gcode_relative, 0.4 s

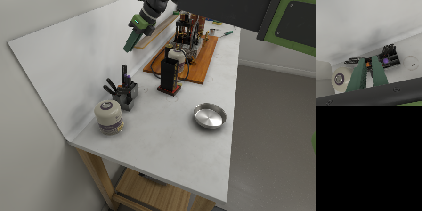R 386 797 294, -15 55 -82, 97 -7 -22, 14. Camera -206 435 595, 69 26 -68, 36 -93 1

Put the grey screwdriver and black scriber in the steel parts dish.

G91 G1 X46.4 Y18.1 Z23.5 A6.9 B4.7 C7.2 S13.8
